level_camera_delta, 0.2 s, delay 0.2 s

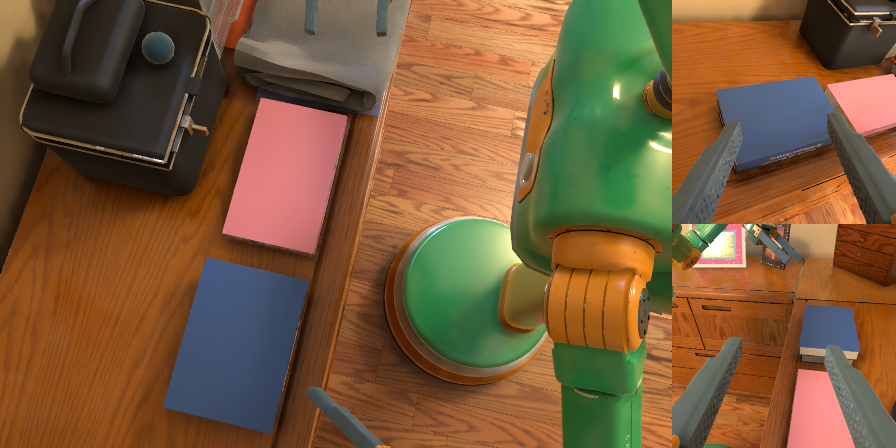R 13 609 394, -6 30 -95, -99 11 9, 67. L -35 675 -35, -63 52 58, 51 -29 81, 69. Camera 879, 0 96 26, 100 0 0

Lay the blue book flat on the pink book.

R473536457505518475483 L482522498497501501481
